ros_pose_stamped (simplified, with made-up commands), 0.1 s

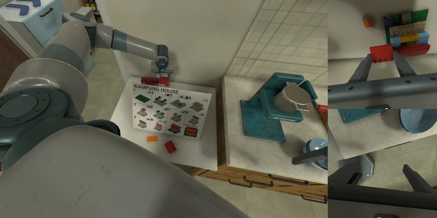R 443 -359 311, 0 0 -100, 0 -100 0, 128. L 648 408 135, 26 14 -96, -49 87 -1, 63. Base. Head 34 58. Camera 112 39 800, 43 30 -85, 56 -83 0
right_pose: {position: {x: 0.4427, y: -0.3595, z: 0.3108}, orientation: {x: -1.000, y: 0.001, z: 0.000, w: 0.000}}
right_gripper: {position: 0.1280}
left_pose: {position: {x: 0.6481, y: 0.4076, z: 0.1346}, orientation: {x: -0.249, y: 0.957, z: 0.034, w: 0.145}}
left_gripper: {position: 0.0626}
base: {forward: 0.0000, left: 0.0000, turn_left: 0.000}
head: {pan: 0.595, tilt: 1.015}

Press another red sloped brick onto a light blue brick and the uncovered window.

left_pose: {position: {x: 0.6165, y: 0.4522, z: 0.1366}, orientation: {x: -0.252, y: 0.957, z: 0.035, w: 0.142}}
left_gripper: {position: 0.0526}
base: {forward: 0.0001, left: 0.0000, turn_left: 0.000}
